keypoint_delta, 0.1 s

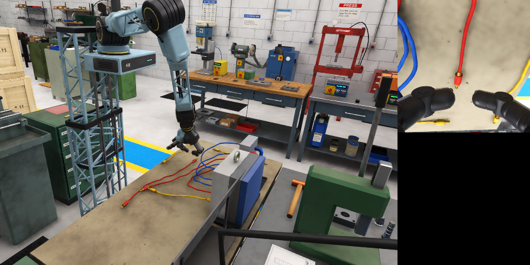R -12 669 1263, 12 93 35, -88 -7 48, 20, tips 0 -23 158, 30 123 159, 0 21 160, -30 125 157. Base. Camera 746, 2 40 92, 100 -5 0

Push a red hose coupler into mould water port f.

R500499500503501497496500501t500499500i500503498m500501500r500500500 B500500500
